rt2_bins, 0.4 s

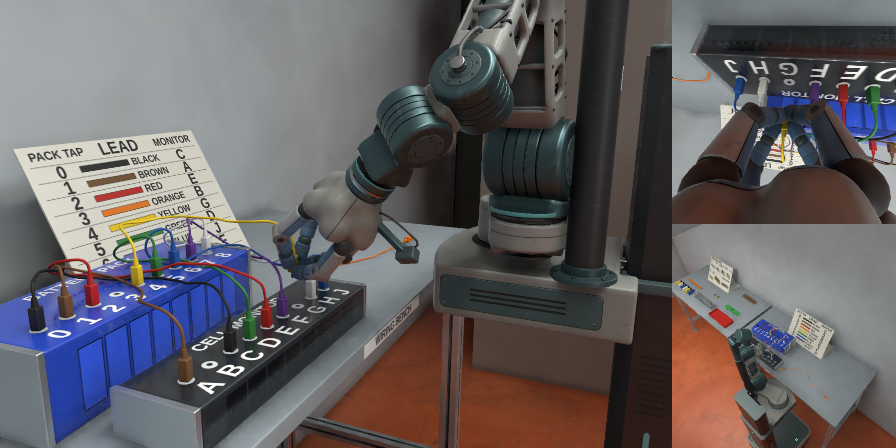R 285 361 120, 66 -15 -74, 58 73 37, 5, tips 0 -6 157, 10 0 158, 0 18 155, -16 0 155. Base. Camera -119 1043 360, 45 -87 -23, -89 -46 -1

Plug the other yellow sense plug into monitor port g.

0 124 127 116 134 126 129 255 128 128 128 128 128 128 128 128 128 127 129 129 128 128 128
